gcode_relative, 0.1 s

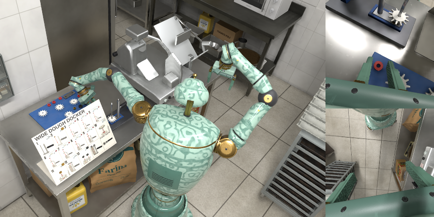R 338 -85 459, 0 0 -100, 0 100 0, 110. L 197 619 36, -3 -67 -74, -100 3 1, 31. Base. Camera -979 -215 1498, 67 22 -71, 40 -91 11

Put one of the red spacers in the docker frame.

T2 G91 G1 X0.4 Y-0.3 Z-3.9
